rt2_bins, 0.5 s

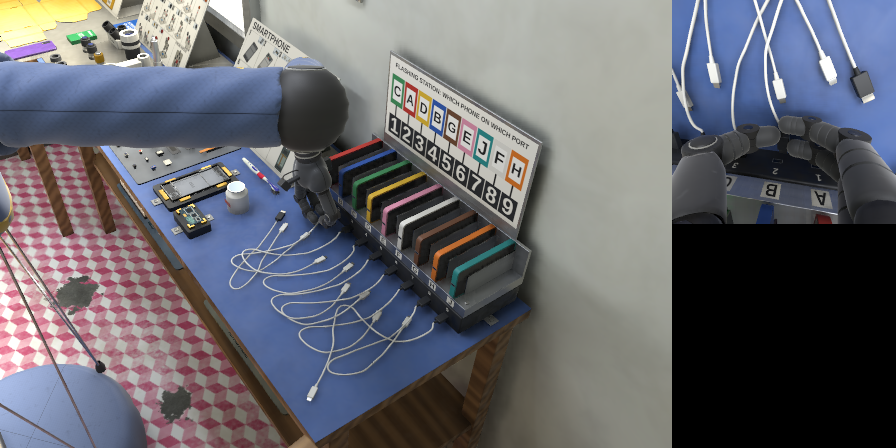R 759 -282 22, 8 -13 -99, 4 99 -13, 2, tips 0 -16 160, 15 3 159, -15 15 161. Base. Camera 108 -1206 1001, 45 60 -66, 81 -59 1

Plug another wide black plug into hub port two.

0 110 154 119 152 138 136 255 128 130 127 128 127 128 128 127 127 128 128 128
